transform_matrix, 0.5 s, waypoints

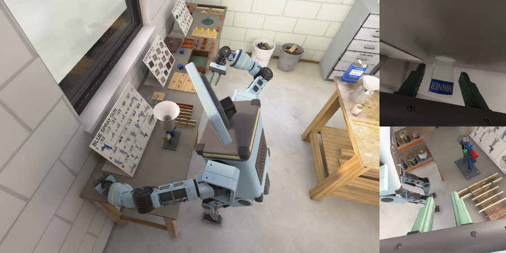R 262 -410 1165, 9 73 -67, 99 -11 1, 30. L 755 338 831, 79 -29 -53, 35 94 2, 60. Base. Camera 42 642 2079, 21 -57 -79, -94 -35 1
right matrix: 0.072 0.993 0.090 0.262 0.671 -0.114 0.733 -0.410 0.738 0.008 -0.675 1.165; gripper: 0.030
left matrix: -0.494 0.354 0.794 0.755 0.201 0.935 -0.292 0.338 -0.846 0.015 -0.534 0.831; gripper: 0.060
base: 0.000 0.000 0.000

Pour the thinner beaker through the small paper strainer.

right matrix: 0.072 0.993 0.091 0.262 0.673 -0.115 0.730 -0.409 0.736 0.009 -0.677 1.165
left matrix: -0.507 0.351 0.787 0.723 0.196 0.936 -0.291 0.350 -0.839 0.007 -0.544 0.845
base: 0.000 0.001 0.000
